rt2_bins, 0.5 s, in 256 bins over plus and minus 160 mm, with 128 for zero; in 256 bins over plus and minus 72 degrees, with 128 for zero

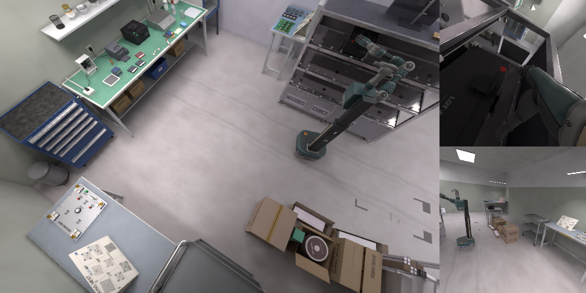R 673 22 1341, 94 -26 -23, 27 96 2, 96, tips 15 -31 112, 21 123 113, 4 124 114, -12 123 111, -29 119 90. Base. Camera -1462 1027 2585, 41 10 -91, 26 -97 1

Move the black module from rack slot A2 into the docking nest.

0 194 104 115 130 127 126 0 128 130 129 128 128 128 128 128 128 128 128 128 128 128 128 128 128 128
